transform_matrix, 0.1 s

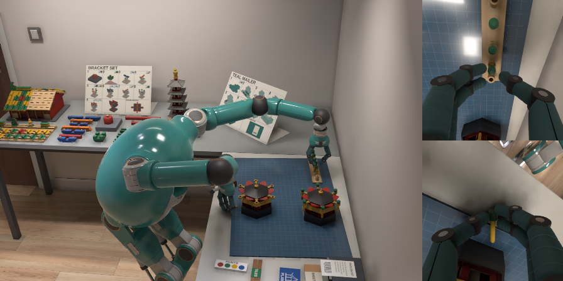R 322 51 768, 0 1 -100, -79 61 0, 8, tips 0 -13 144, 12 11 145, -12 13 145. L 616 437 845, 1 1 -100, 94 34 1, 17, tips 0 18 146, 12 -17 146, -12 -17 146. Base. Camera 944 -1391 2008, -37 78 -50, 91 41 -3
right matrix: -0.613 -0.790 0.004 0.322 -0.790 0.613 0.006 0.051 -0.007 0.001 -1.000 0.768; gripper: 0.008; thumb: 0.000 -0.013 0.144; index: 0.012 0.011 0.145; middle: -0.012 0.013 0.145
left matrix: -0.337 0.942 0.006 0.616 0.942 0.337 0.006 0.437 0.003 0.008 -1.000 0.845; gripper: 0.017; thumb: 0.000 0.018 0.146; index: 0.012 -0.017 0.146; middle: -0.012 -0.017 0.146
base: 0.000 0.000 0.000

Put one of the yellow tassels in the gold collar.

right matrix: -0.613 -0.790 0.000 0.322 -0.790 0.613 0.008 0.051 -0.006 0.005 -1.000 0.768; gripper: 0.006; thumb: 0.000 -0.014 0.145; index: 0.012 0.013 0.146; middle: -0.012 0.013 0.146
left matrix: -0.337 0.942 0.007 0.616 0.942 0.337 0.006 0.437 0.003 0.008 -1.000 0.845
